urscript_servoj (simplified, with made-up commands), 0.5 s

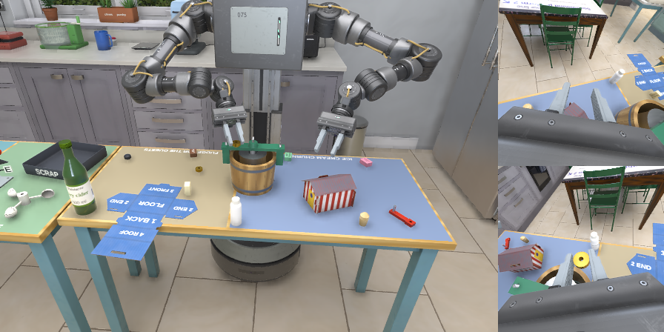R joints 55 27 -80 123 -37 -73 -76, 518 -31 218, 74 36 -57, 44 -90 0, 28. L joints 59 61 -82 122 -18 -39 -92, 564 253 230, 74 -35 -57, -43 -90 0, 41. Torso joints 851. Base. Camera 1457 124 702, -85 -10 -52, -12 99 1
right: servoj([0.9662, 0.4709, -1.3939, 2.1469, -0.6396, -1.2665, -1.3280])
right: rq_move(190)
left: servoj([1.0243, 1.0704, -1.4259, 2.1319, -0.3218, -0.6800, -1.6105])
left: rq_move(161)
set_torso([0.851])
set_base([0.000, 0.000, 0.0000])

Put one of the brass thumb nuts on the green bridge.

right: servoj([0.8182, 0.1267, -1.3067, 2.0530, -0.9092, -1.4925, -1.2244])
right: rq_move(255)
left: servoj([1.0243, 1.0698, -1.4259, 2.1299, -0.3217, -0.6779, -1.6108])
set_base([0.000, 0.000, -0.0003])
